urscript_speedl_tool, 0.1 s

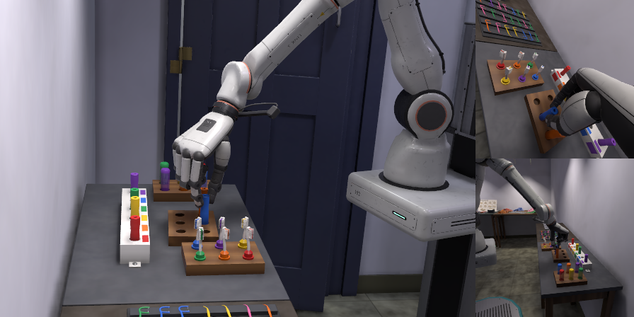R -47 501 1394, 0 100 0, -65 0 -76, 4, tips 21 47 176, 22 84 178, 9 62 104, -14 57 92, -30 56 83. Base. Camera 588, 2 28 96, 100 -6 0

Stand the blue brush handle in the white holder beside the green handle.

speedl(in_tool([0.009, -0.001, -0.011, 0.00, 0.00, 0.00]), a=5)
rq_move(255)
set_thumb([0.000, 0.000, 0.000])
set_index([0.000, 0.000, 0.000])
set_middle([0.000, 0.003, -0.014])
set_ring([0.000, 0.000, -0.015])
set_little([-0.002, 0.010, -0.015])
set_base([0.000, 0.000, 0.00])
